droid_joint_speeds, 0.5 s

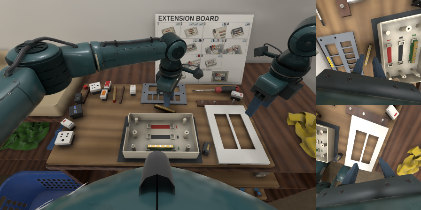R joints 88 67 -84 117 91 -94 20, 398 -294 162, 0 -1 -100, 49 -87 1, 60. L joints 85 3 -94 68 88 -84 -49, 498 -42 85, -1 -1 -100, -91 42 1, 26. Torso joints 379. Base. Head 0 49. Camera 107 0 504, 66 0 -75, 0 -100 0

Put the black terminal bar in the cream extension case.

[0.00, 0.00, 0.00, 0.00, -0.01, 0.01, 0.00, 0.45, -0.03, 0.01, -0.06, -0.01, -0.01, 0.07, -0.01, 0.77, 0.003, 0.000, 0.000, 0.000, 0.00, 0.00]
